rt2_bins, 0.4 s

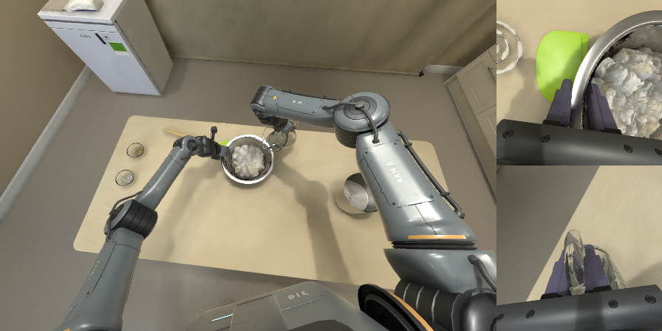R 607 -318 955, 17 -62 -76, -96 -26 0, 18. L 613 12 836, 29 -34 -89, -50 -85 16, 24. Base. Camera 214 -13 1615, 35 -9 -93, -24 -97 0

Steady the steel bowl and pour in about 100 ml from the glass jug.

0 128 129 129 125 127 128 255 128 128 128 128 128 128 255 128 128 128
